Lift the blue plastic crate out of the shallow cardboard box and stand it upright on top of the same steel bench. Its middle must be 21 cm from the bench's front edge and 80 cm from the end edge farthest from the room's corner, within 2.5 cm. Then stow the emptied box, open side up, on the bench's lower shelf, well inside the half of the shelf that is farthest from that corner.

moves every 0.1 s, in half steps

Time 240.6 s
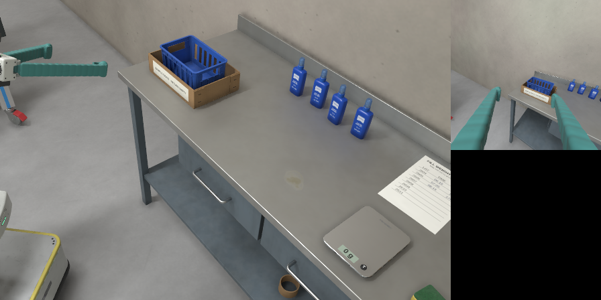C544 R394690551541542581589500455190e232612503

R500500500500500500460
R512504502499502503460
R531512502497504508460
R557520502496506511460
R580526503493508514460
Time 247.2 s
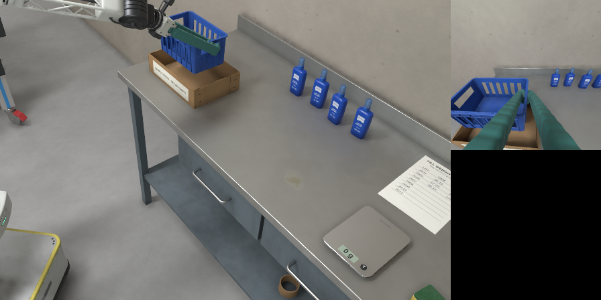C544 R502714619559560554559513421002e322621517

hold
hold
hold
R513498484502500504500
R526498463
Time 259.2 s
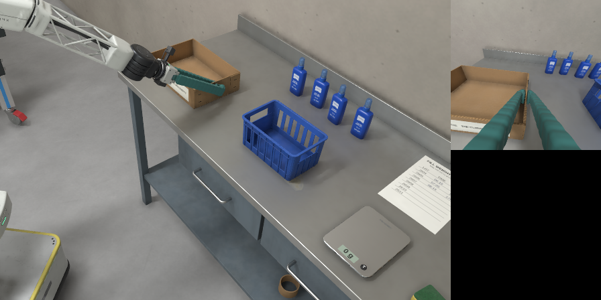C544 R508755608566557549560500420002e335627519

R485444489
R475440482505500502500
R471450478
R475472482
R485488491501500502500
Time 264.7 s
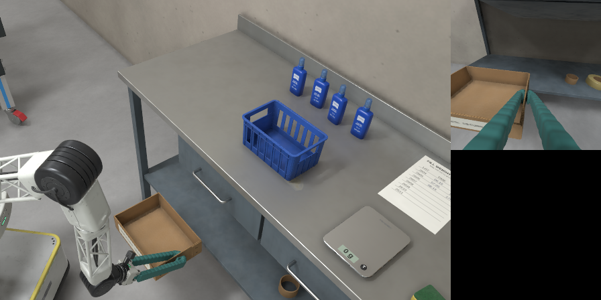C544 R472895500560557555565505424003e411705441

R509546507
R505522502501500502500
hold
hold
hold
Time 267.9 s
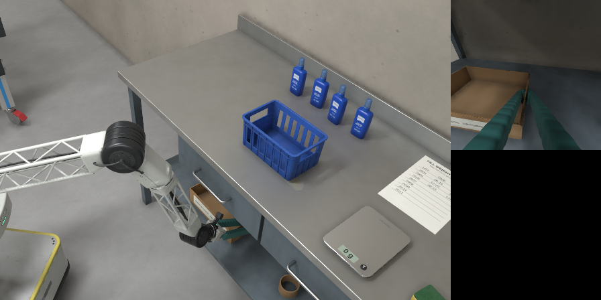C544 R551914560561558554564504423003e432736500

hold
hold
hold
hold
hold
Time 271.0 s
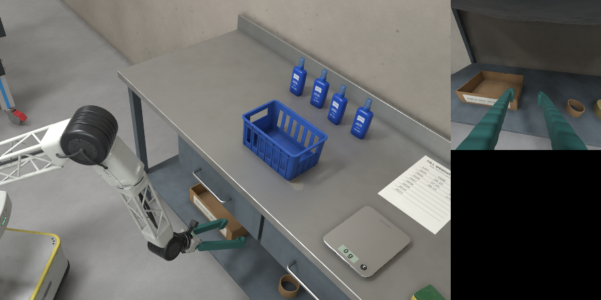C544 R526882526561558554564504423090e416701474

hold
hold
hold
hold
hold
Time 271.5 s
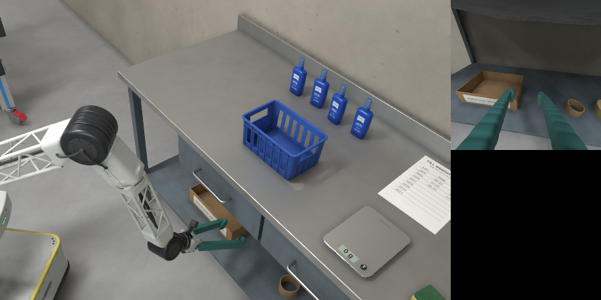C544 R526882526561558554564504423090e416701474

done
